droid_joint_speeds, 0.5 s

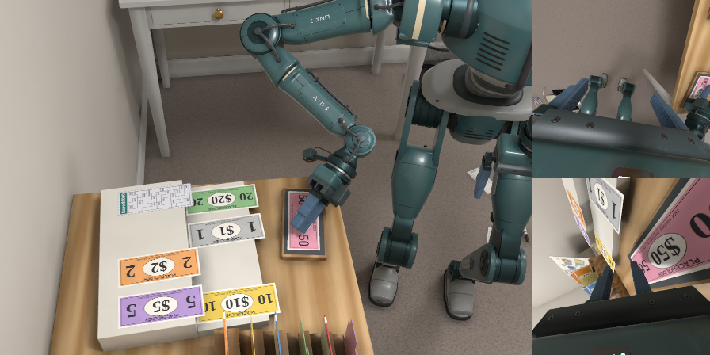R joints 41 75 -83 130 -8 -81 19, 419 -385 842, 74 -45 -50, -43 25 -87, 33. L joints 98 12 -84 93 99 -97 82, 416 -17 1018, 0 0 -100, 0 -100 0, 110. Torso joints 364. Base. Camera 1140 -305 1809, -65 -13 -75, -20 98 0

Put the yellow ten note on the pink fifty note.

[0.37, -1.08, 0.28, -1.24, 0.44, -0.73, -0.01, 0.70, 0.00, 0.00, 0.00, 0.00, 0.00, 0.00, 0.00, 0.00, 0.001, 0.000, 0.000, 0.000]
